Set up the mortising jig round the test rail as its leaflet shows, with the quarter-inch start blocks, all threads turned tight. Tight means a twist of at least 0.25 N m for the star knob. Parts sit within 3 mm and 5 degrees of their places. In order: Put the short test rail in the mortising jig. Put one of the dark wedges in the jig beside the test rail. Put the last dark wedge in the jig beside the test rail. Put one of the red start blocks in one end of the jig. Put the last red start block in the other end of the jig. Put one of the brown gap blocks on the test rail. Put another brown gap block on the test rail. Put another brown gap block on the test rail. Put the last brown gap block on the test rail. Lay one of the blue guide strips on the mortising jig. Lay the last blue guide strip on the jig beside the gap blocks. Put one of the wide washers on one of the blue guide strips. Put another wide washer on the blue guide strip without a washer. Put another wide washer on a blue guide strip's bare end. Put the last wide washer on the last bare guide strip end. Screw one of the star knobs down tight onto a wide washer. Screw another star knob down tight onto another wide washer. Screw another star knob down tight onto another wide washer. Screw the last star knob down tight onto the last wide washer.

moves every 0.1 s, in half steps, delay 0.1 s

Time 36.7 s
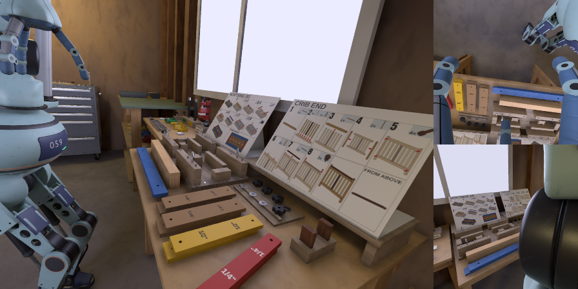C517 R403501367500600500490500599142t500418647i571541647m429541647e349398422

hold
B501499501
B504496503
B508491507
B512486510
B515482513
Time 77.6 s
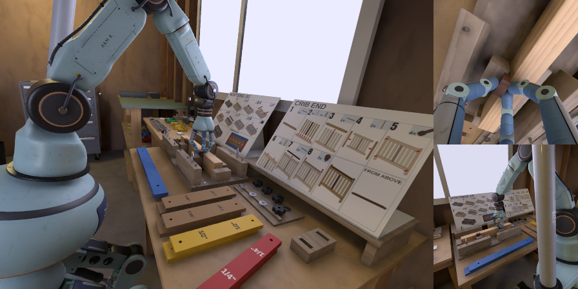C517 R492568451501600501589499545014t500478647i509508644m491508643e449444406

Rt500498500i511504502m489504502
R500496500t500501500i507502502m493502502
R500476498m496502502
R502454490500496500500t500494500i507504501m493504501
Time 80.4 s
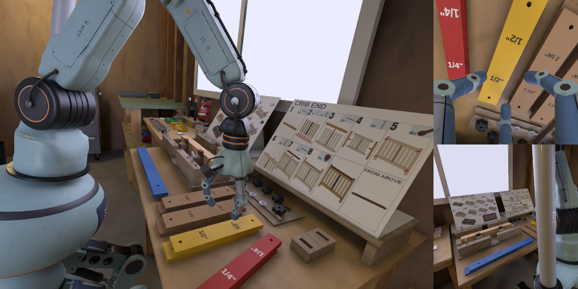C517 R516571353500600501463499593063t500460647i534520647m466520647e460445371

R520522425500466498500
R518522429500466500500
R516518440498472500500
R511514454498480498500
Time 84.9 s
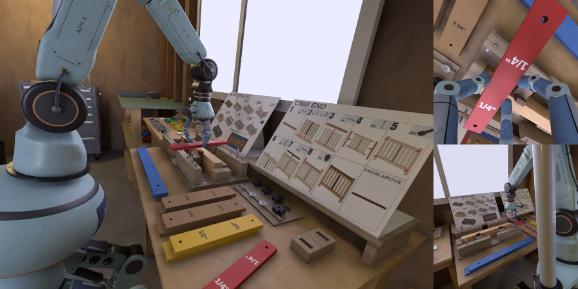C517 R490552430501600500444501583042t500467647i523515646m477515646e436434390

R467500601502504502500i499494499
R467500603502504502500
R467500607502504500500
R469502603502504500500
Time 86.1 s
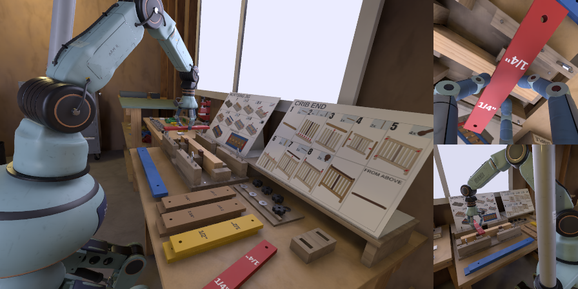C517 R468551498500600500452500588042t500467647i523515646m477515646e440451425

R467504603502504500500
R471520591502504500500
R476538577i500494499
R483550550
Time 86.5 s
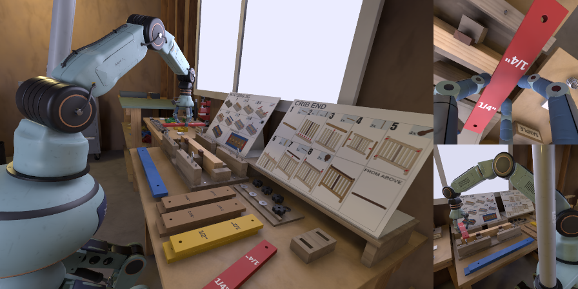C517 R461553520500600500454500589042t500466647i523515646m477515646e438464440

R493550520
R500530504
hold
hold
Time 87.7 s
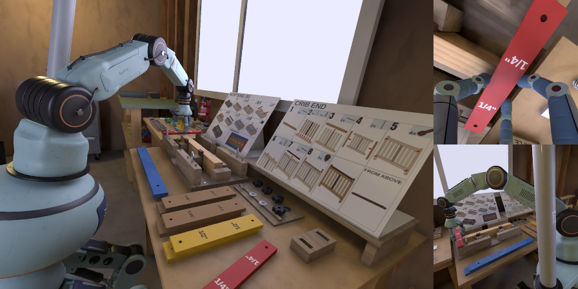C517 R459566527500600499456501590043t500466647i523514646m477515646e437475448

hold
hold
Rt500505499i500497499m500497499
Rt500501500i500500501m501500500
Rt500498500i502501500m498501500
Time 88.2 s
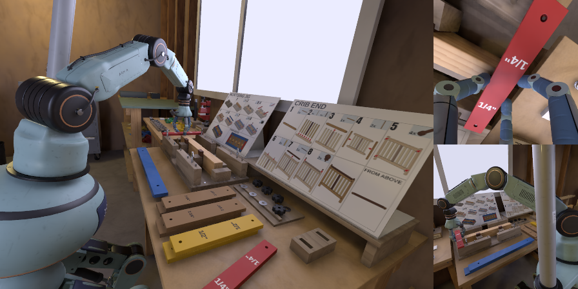C517 R459567527500600499456501590043t500466647i523514646m477515646e438475448

Rt500496500i504502500m496502500
Rt500494500i508504500m492503501
Rt500496499i508503500m492503500
Rt500500499m494502500
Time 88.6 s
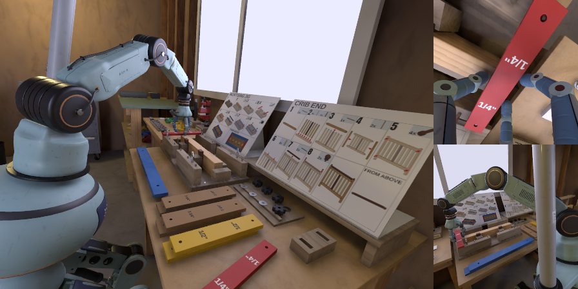C517 R459567527500600499456501590054t500461647i529518646m472518646e438475448

Rm497501500
R500488496t500499500i503501500m497501500
R502464492t500499500
R509454470500498500500
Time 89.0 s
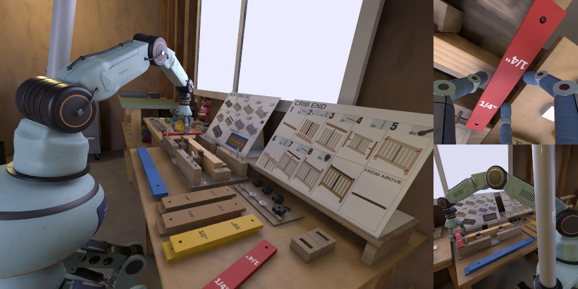C517 R459565526500600499456501590061t500461646i533519646m467519646e437475448

R520468435
R529484409498496502500
R533488399498496502500
R531490399500496500500
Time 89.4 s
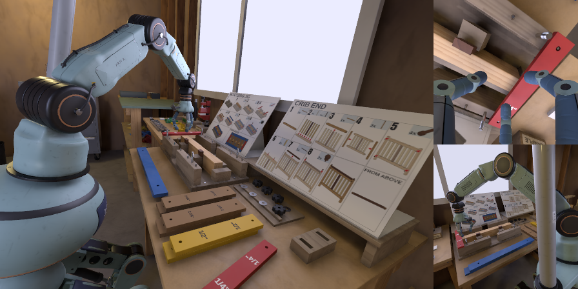C517 R464559511500600499454500589063t500460646i534519646m466520646e439463438

R531492401500496500500
R531492401498496500500
R531492403498496500500
R531490401498496500500
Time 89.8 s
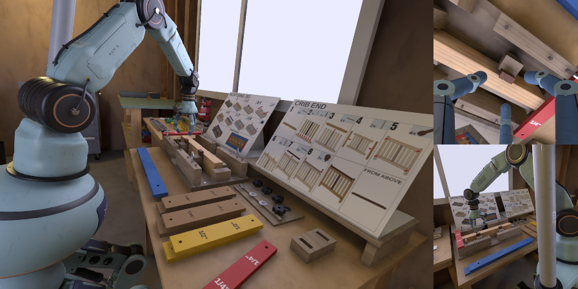C517 R470557489500600500451500587063t500460646i534519646m466520646e441450423

R529490401498496500500
R531492399498496500500
R531492403498496500500
R531492403498496500500
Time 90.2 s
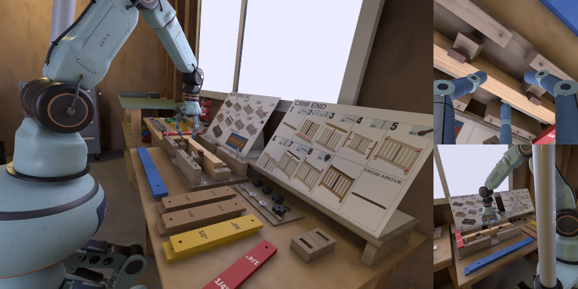C517 R477555466500600500448500586063t500460646i534519646m466520646e440442409

R531492403498496500500
R531492403498496500500
R531492403500496500500
R529494403
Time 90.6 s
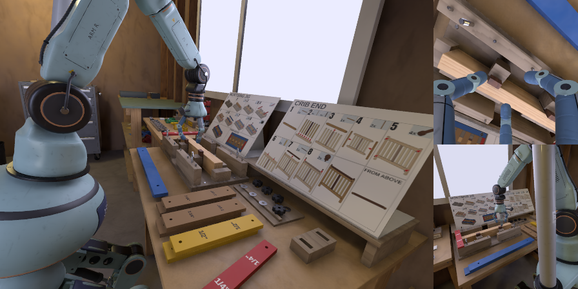C517 R484554445500600500446500584063t500460646i534519646m466520646e438436397

R531496403498496498500
R531500401
R531502401498496500500
R531506401498496500500
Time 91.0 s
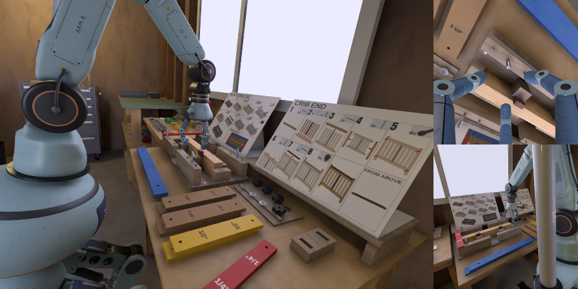C517 R490553423500600501444500583063t500460646i534519646m466520646e435433389

R533510401498496500500
R531518403498496500500
R531524405498496498500
R531528407498496498500
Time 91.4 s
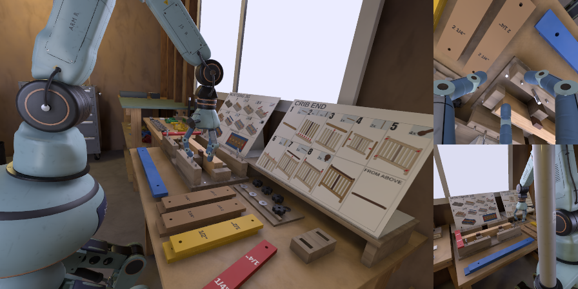C517 R496556401500600501441499581063t500460646i534519646m466520646e436433385

R531530405498496500500
R531530405498496500500
R531528403
R533528405498496498500
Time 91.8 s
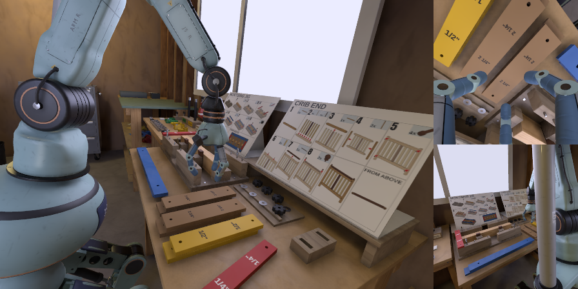C517 R503562380500600501438499579063t500460646i534519646m466520646e443435382

R533530403
R531530405498496500500
R531528407498496500500
R531530403498496500500
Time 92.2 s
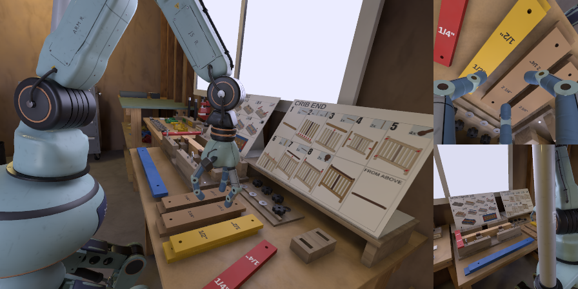C517 R509569358500600501436500577063t500460646i534519646m466520646e453440375

R531530403498496500500
R533530405498496498500
R531528409498496498500
R524530423
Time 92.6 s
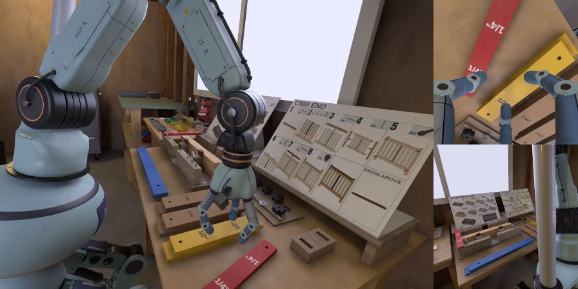C517 R516575337500600500434500575063t500460646i534519646m466520646e463447365

R518534448
R511526472
R504512490
hold
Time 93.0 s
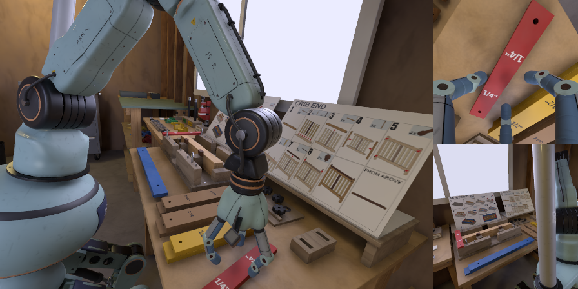C517 R519581327500600500433500574063t500460646i534519646m466520646e469453357

hold
R500500500500498500500
R500500500
hold
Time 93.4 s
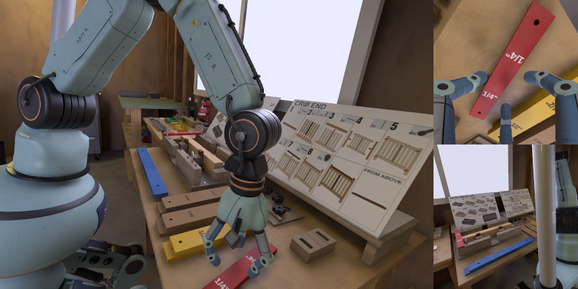C517 R519581327501600500433500574063t500460646i534519646m466520646e469454357

R500508500
R500522500
R500530502
R500530502
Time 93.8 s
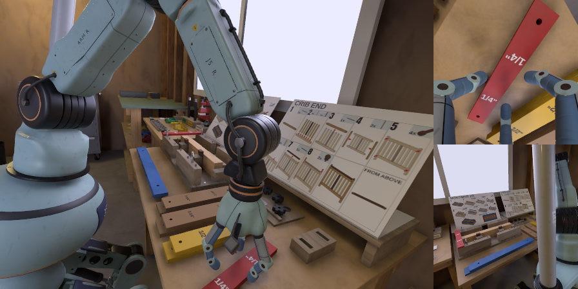C517 R519584327501600500433500574063t500460646i534519646m466520646e471455357

R498522500
R500510500
hold
R500500500
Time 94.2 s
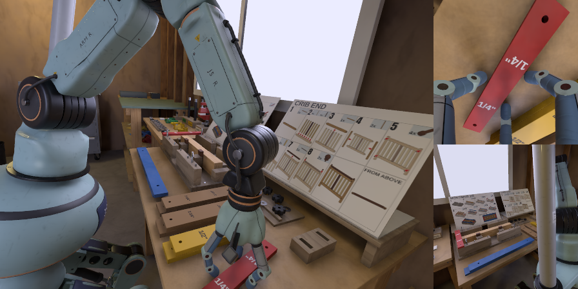C517 R519588327501600500433500574063t500460646i534519646m466520646e473457356

Rt500511500i490495500m510494500
hold
Rt500512500i490494500m510494500
Rt500501500i500499500m500499500
Rt500504498i498496498m502497498
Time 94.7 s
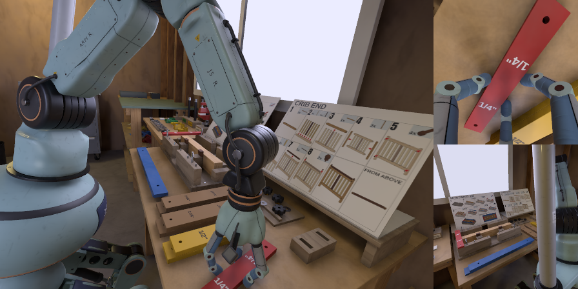C517 R519588327501600500433501574047t500467647i527517647m474516647e473457356

Rt500506497i496495497m504495497
R500488502m504495498
R500464504t500509498i495494499m505495499
R500448512500502500500
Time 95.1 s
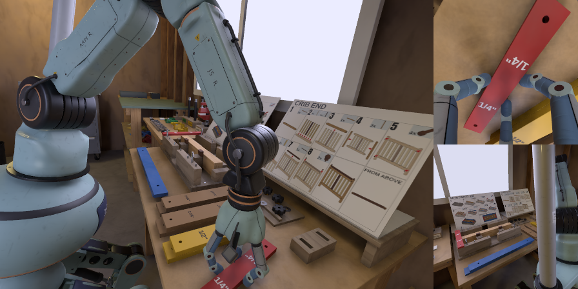C517 R519587327501600500433500574046t500467646i525516645m475516645e472457356

R497446526i494495498m506495498
R497454548500504500500
R494466572500506500500
R491472588500506500500
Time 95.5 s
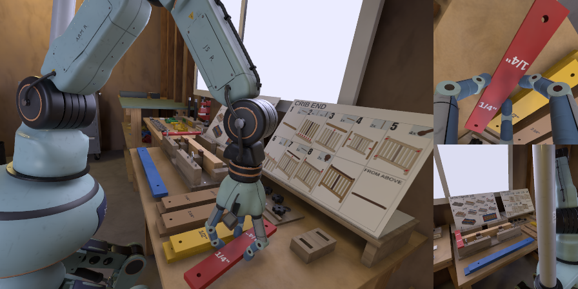C517 R518576333501600500434501575043t500467647i524516646m476516646e466450362

R491474598500508500500
R491474602502508502500i497495499m503494499
R491476602502508502500
R491476602502508500500
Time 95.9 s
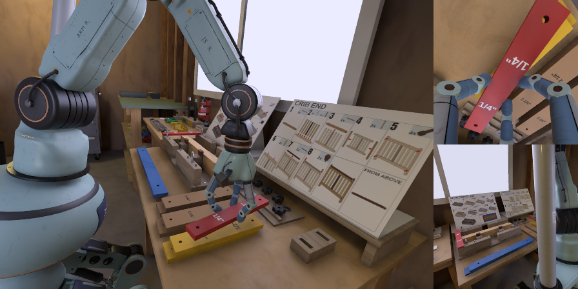C517 R517570354501600499438501579043t500467647i523516645m477516645e460444372

R491474602502508500500
R491474602502508500500i496495498m504495498
R491476604502508500500
R491476600502508500500
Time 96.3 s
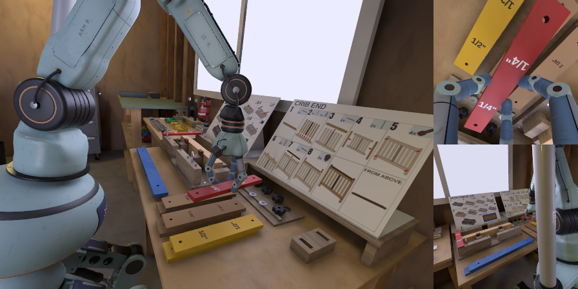C517 R515565377501600500444501583043t500467647i523516646m477516646e453440381

R493476600502508500500
R491480602502508502500
R493488604502508502500
R493494602502508500500
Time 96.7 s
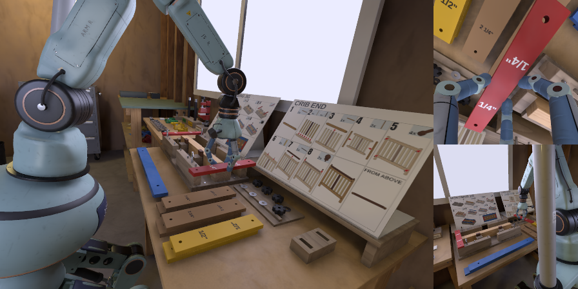C517 R513560400501600500449501586042t500467647i523516645m477516646e449439387

R493498600502506500500
R492508584502506500500
R494522556
R499524530502502500500
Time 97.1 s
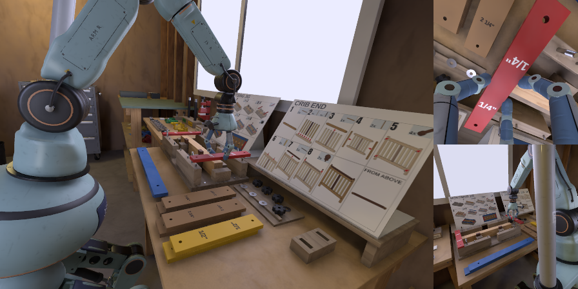C517 R511560421501600500454500589042t500467647i523516645m477516645e450441394

R500514512
hold
hold
hold
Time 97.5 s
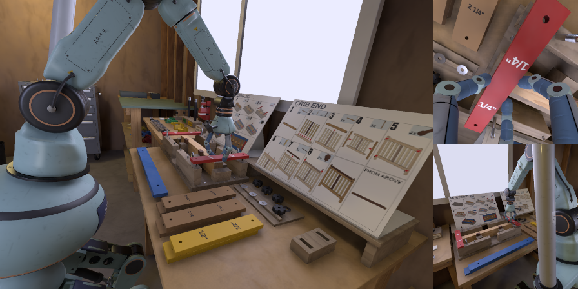C517 R511563425501600500455500589042t500467647i523516645m477516645e452443396

R500504500498500498500
R498508500
R498512500
R500514498
